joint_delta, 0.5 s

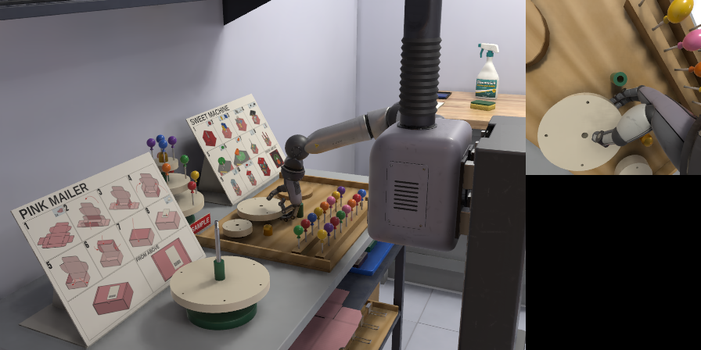R joints 82 75 80 90 84 60 17, 513 -389 44, 76 0 -65, -65 0 -76, 54, tips 12 6 104, 20 72 105, 5 72 105, -8 33 55. Torso joints 830. Base. Camera -163 1025 676, 43 -84 -32, -90 -44 -3

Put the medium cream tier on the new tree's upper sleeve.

R504486493481506496495489t500506500i500494500m500494500r500500499
